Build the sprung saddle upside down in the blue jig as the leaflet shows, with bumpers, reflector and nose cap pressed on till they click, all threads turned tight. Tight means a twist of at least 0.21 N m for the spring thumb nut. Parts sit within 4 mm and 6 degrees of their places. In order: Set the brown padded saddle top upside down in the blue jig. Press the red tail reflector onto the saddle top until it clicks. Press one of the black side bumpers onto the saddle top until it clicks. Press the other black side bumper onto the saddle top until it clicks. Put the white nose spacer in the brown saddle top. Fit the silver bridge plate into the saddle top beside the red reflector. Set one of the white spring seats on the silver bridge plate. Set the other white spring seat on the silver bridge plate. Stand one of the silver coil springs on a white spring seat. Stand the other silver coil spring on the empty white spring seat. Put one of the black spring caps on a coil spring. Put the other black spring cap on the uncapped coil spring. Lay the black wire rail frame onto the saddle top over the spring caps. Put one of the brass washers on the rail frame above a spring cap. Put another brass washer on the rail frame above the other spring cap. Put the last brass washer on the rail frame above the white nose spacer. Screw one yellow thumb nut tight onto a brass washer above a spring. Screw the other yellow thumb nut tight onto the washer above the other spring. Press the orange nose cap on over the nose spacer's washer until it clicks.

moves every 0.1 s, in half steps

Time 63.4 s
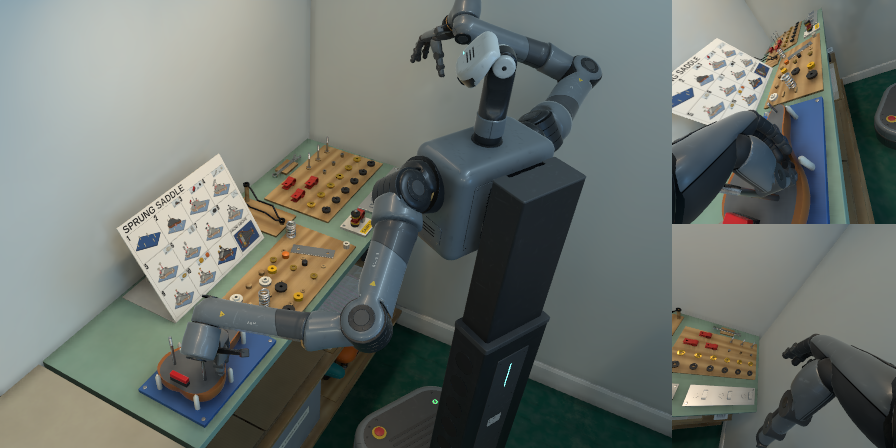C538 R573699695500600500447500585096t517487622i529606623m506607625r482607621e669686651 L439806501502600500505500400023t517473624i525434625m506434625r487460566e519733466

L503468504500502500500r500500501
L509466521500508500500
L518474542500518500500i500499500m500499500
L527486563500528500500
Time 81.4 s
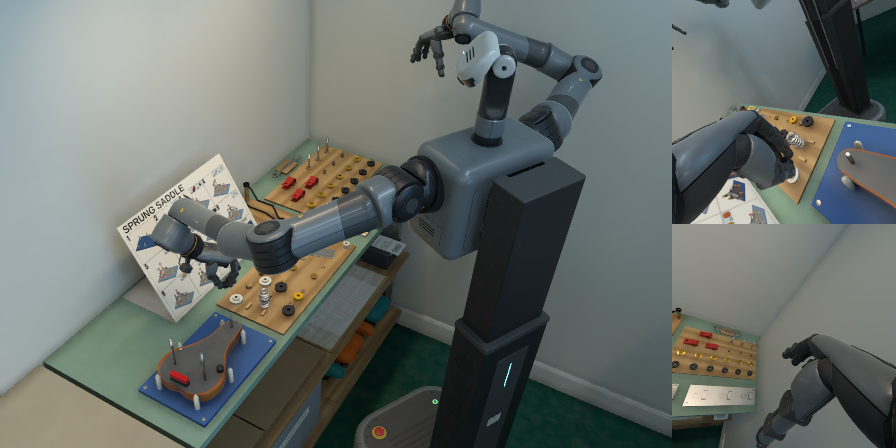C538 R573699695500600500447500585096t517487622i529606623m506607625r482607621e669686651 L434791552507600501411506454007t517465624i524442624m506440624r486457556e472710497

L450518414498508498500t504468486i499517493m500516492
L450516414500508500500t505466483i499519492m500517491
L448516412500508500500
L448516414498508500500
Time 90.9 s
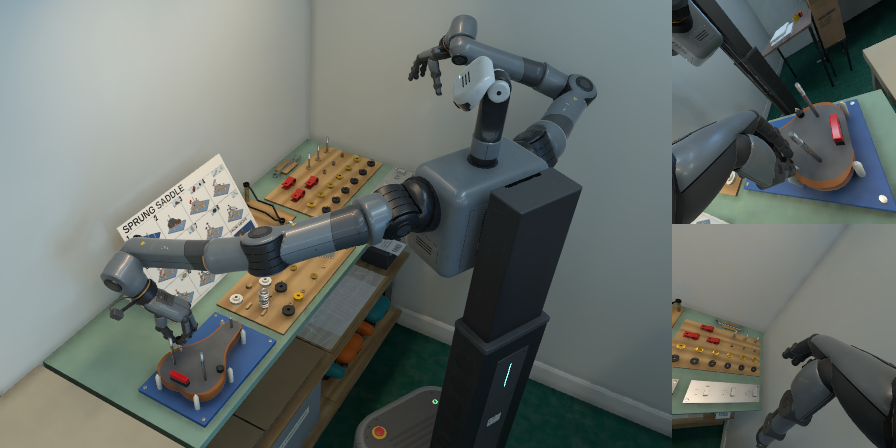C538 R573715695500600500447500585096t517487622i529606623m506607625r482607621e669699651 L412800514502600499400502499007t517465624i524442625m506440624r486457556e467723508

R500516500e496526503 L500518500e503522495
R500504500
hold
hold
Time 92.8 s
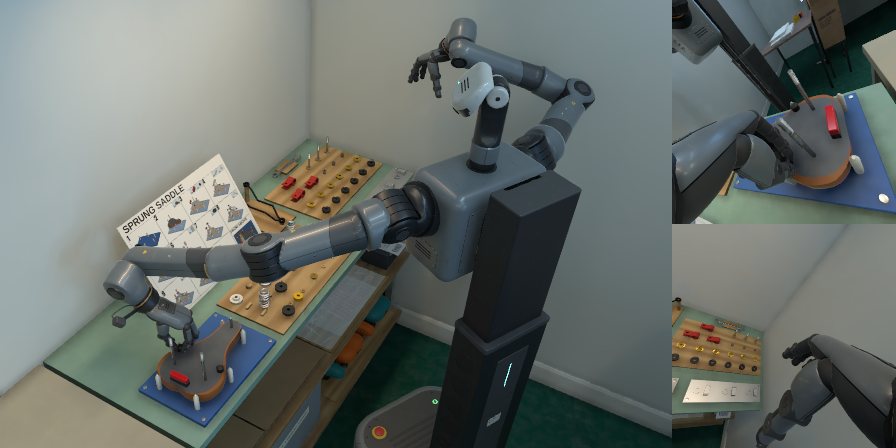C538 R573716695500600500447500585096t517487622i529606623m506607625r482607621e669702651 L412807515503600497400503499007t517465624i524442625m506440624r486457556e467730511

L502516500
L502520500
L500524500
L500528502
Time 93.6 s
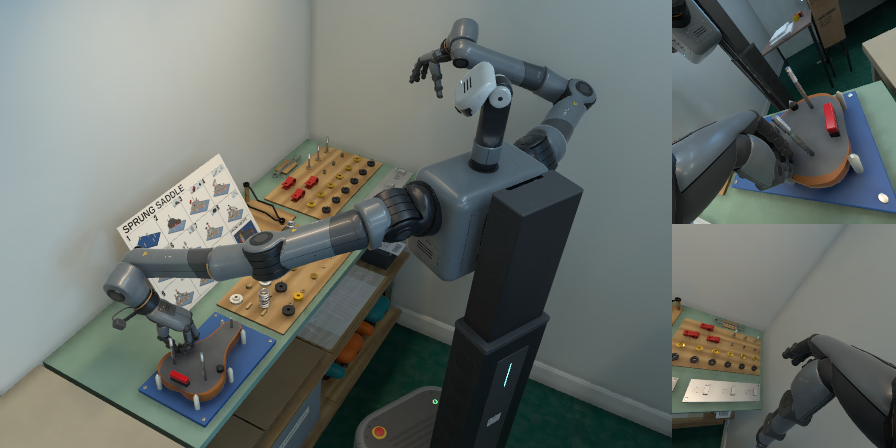C538 R574716695499600500447500585096t517487622i529606623m506607625r482607621e669702651 L412808514503600497400503499007t517464623i524442624m506440624r486457556e467732514

L500502502
L502498500
L502496500
hold
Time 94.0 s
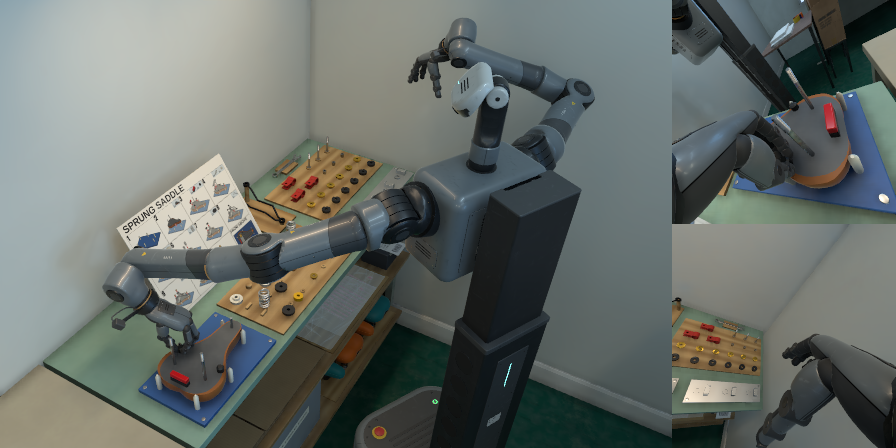C538 R573716695500600500447500585096t517487622i529606623m506607625r482607621e668702651 L412807514504600497400504499007t517464623i524442624m506439624r486457556e467731512

hold
L500496500
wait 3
L500500500
Lt504474489i499514495m500514494
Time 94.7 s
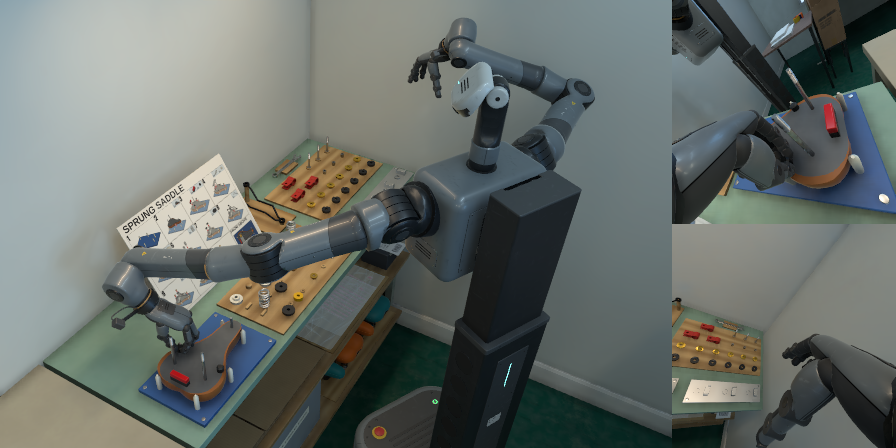C538 R573716695500600500447500585096t517487622i529606623m506607625r482607621e669702651 L412807514504600497400504499007t517464623i524442624m506439624r486457556e467731512

L502500502t501491497i500505498m500505498
Lt500501500i500499500m500499500
Lt500501500i500499500
L500500500t500501500i500498500m500498500
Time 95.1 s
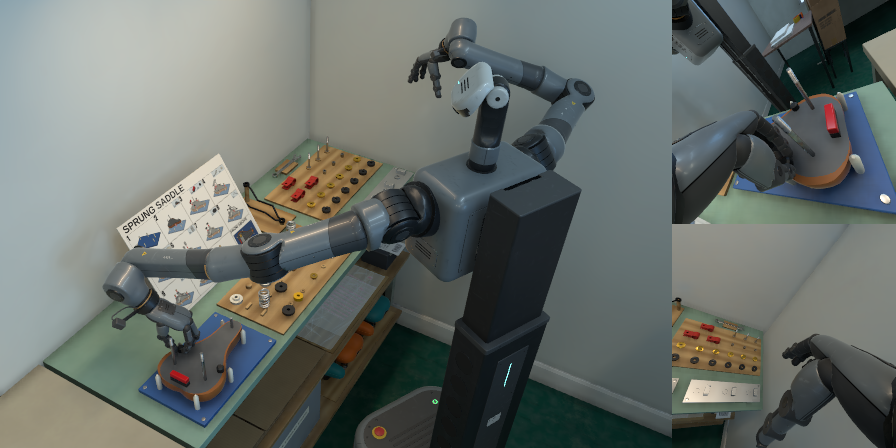C538 R573716695500600500447500585096t517487622i529606623m506607625r482607621e669702651 L412807515504600497400504499011t517467624i525440625m506438625r486457556e467731512

Lt500501500i500498500m500498500
Lt500503500i500497500m500496500
Lt500503499i500497499
Li500498500m500498500
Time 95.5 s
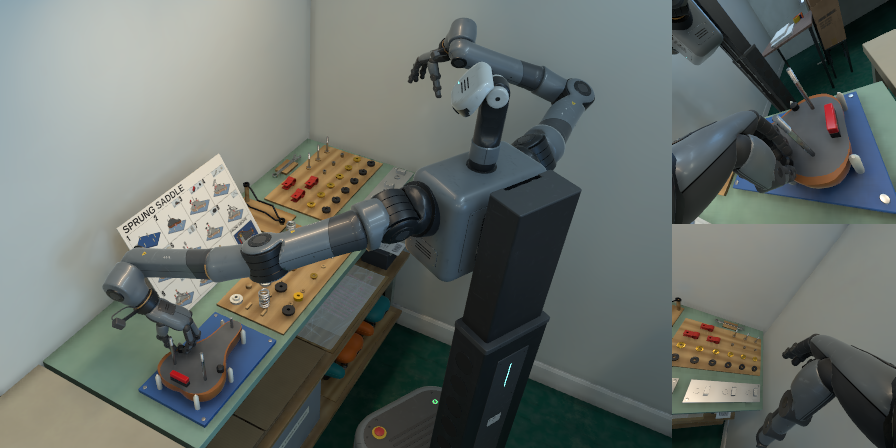C538 R573716695500600500447500585096t517487622i529606623m506607625r482607621e669702651 L412807515504600497400504499017t517469623i525437625m506434625r486457556e467731512

Lt500502500m500501500r500501505
Lm500502500
Lm500502500r500501505
Lr500501505
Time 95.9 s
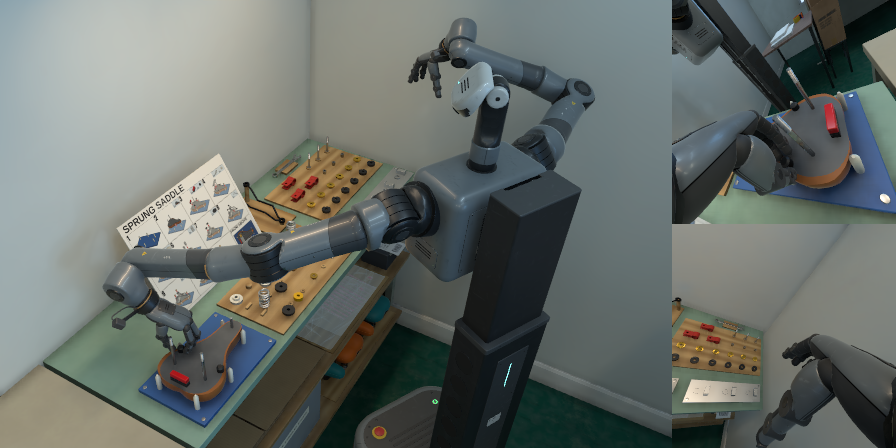C538 R573716695500600500447500585096t517487622i529606623m506607625r482607621e669702651 L412807515504600497400504499019t516471623i525436625m506435625r487458561e467731512

Lr500501505
Lr500501504
L500498500r500501503
R500490500e500490500 L500490500e500486498
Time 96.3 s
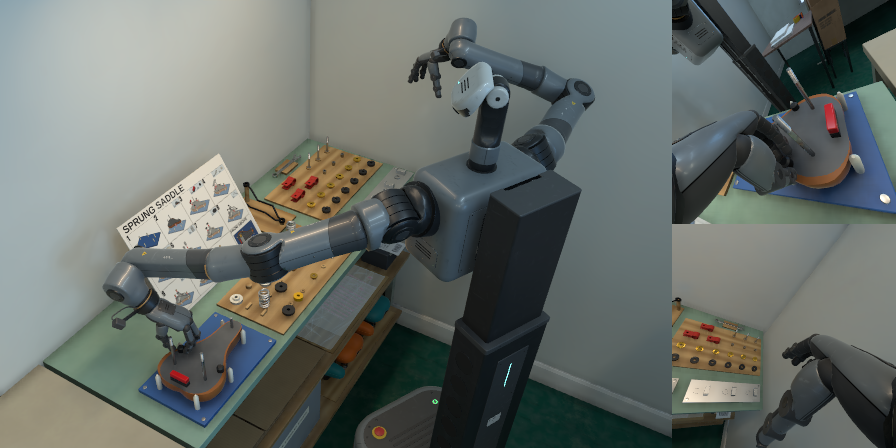C538 R573716695500600500447500585096t517487622i529606623m506607625r482607621e669702651 L412807515504600497400504499018t516471623i525436625m506436625r487459566e467731512

R500474500e500476500 L500474500e500472498
R502458500e498466502 L500458498e501460496
R502452500e498460502 L502452498e501454494
R502458498e498460502 L502456500e501458496
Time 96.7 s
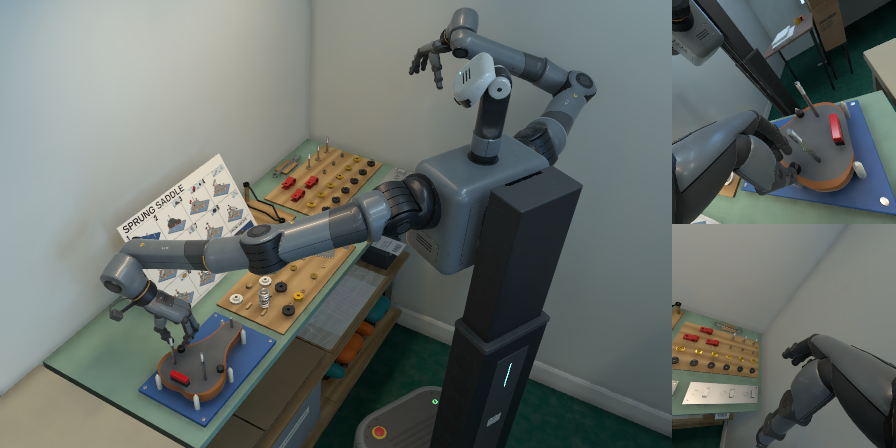C538 R573708695500600500447500585096t517487622i529606623m506607625r482607621e668696652 L412799514504600497400504499018t516471623i525436625m506436625r487460567e467723511

R500460498e500460500 L500458500e500460500
R500464500e500462500 L500464500e500464502
R500468502e502464500 L500468500e500466502
R500478500e504466497 L502478500e499472508
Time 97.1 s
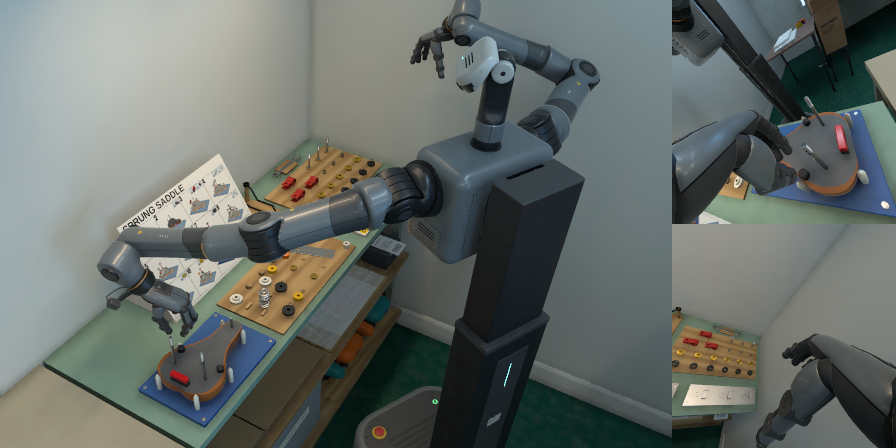C538 R573699695500600500447500585096t517487622i529606623m506607625r482607621e668687652 L412791514504600497400504499018t516471623i525436625m506436625r487460567e467715511

hold
hold
hold
L498498500
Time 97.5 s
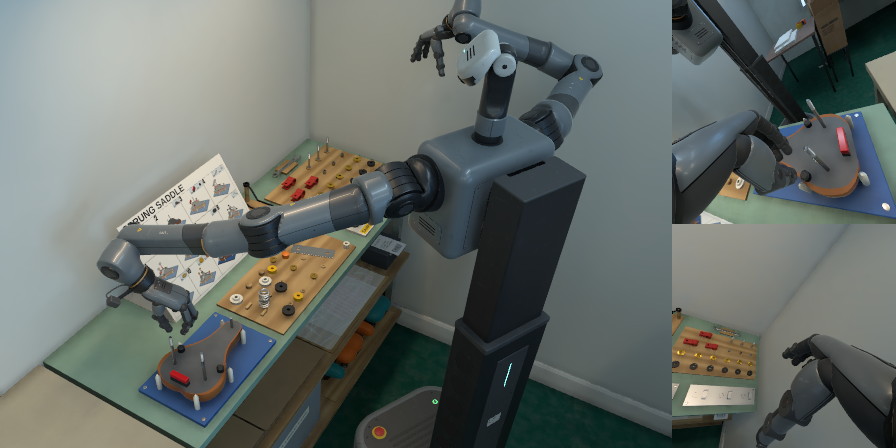C538 R573699695500600500447500585096t517487622i529606623m506607625r482607621e669685651 L412790514504600497400504499018t516471623i525436625m506436625r487460567e467713512

hold
L503494504t500504500i500495500m500495500
L510482513502498500500t500507500i501493500m500493500
L522480525502494502500t500506500
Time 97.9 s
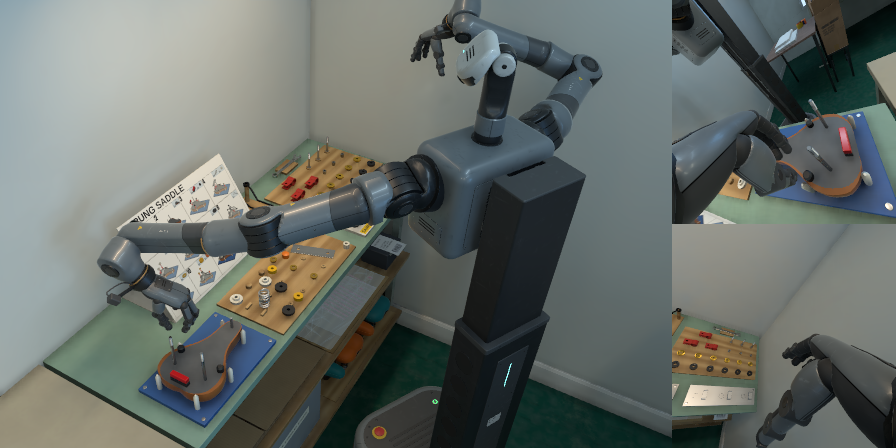C538 R573698695500600500447500585096t517487622i529606623m506607625r482607621e669685651 L413788516504600498400504498025t516474623i525432625m506432625r487460567e467711510

L538492543500490502500
L552504557500486500500
L562512570500484500500
L565514576502484500500
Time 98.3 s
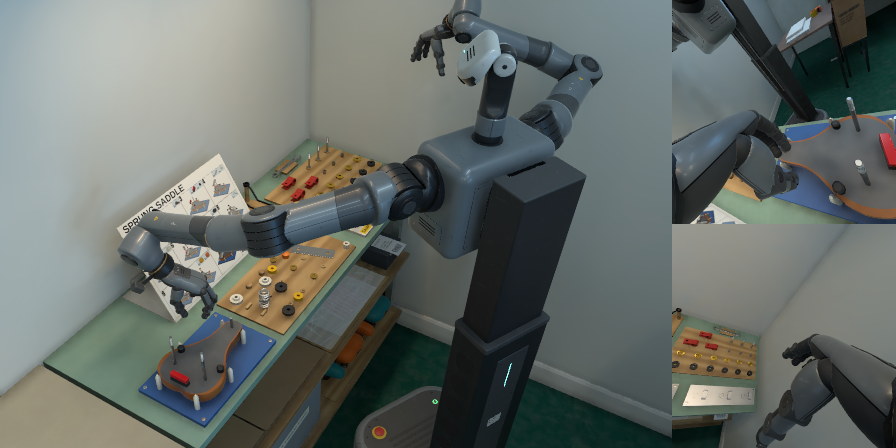C538 R573698695500600500447500585096t517487622i529606623m506607625r482607621e669685651 L423788527503600497401502489032t516477623i526429625m506429625r487460567e470703501

L568514580502482498500
L568514580502482500500
L567514578502482500500
L565512578502482500500e500486500
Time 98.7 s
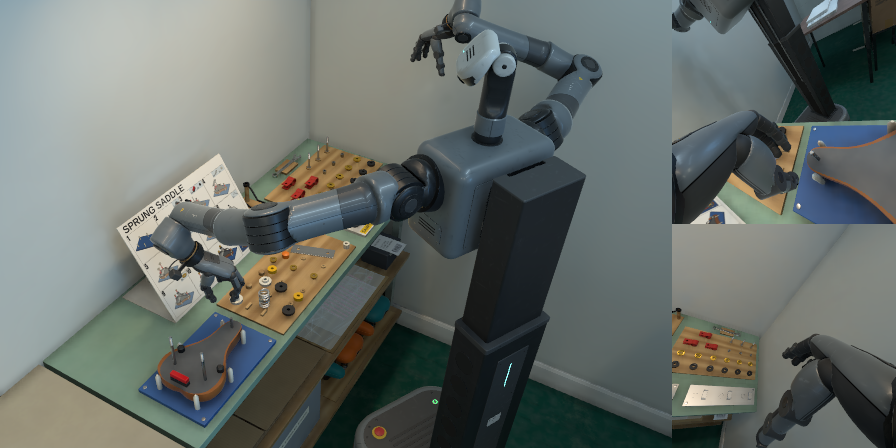C538 R573698695500600500447500585096t517487622i529606623m506607625r482607621e669685651 L438792545503600498403502476032t516477623i526429625m506429625r487460567e471699498

L566514580502482500500
L568514580502482500500
L567514578502482500500
L565514578502482502500
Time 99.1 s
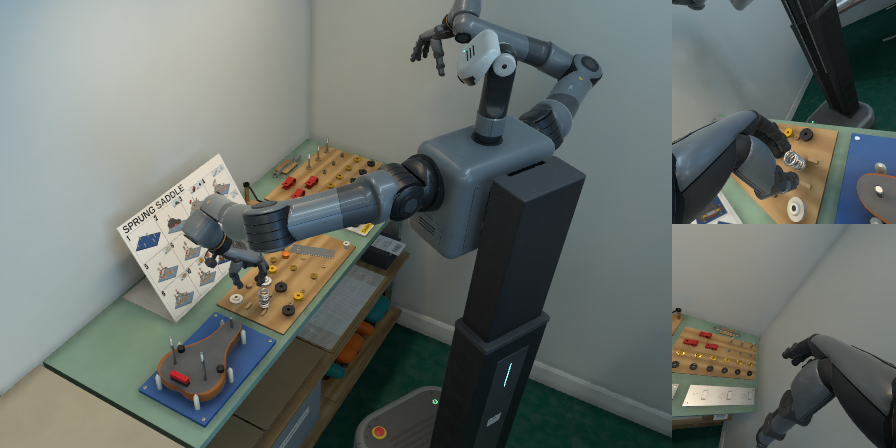C538 R573698695500600500447500585096t517487622i529606623m506607625r482607621e669685651 L453795561503600498407502463032t516477623i526429625m506429625r487460567e471699498

L565514578502484502500
L565514578502484500500
L566514580502482500500
L566514580500482502500e494526517
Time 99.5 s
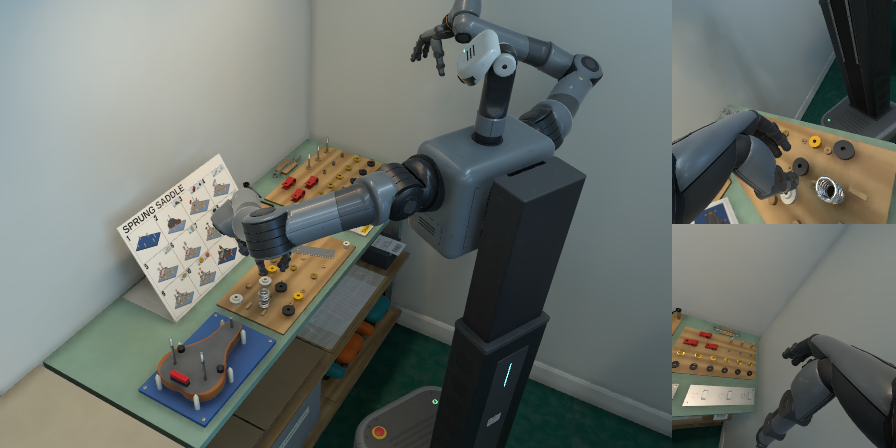C538 R573698695500600500447500585096t517487622i529606623m506607625r482607621e669685651 L467798579503600499412502452032t516477623i526429625m506429625r487460567e470705500

L567512578500482502500e493528523
L567512578502484502500e495538525
L565514576502484500500e496542529
L565514578502482500500
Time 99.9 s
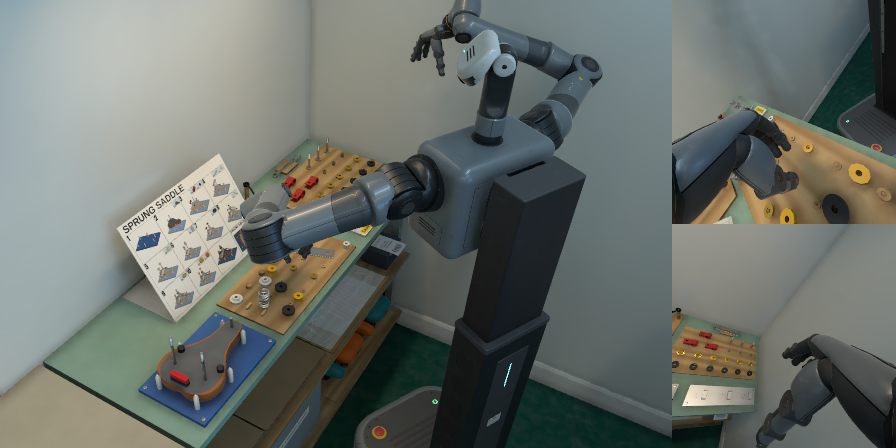C538 R574698695500600500447500585096t517487622i529606623m506607625r482607621e669685651 L482801596502600499419501441032t516477623i526429625m506429625r487460567e469713506

L567514578502482502500
L567514578500484502500
L565514578500484502500
L565514578502482502500
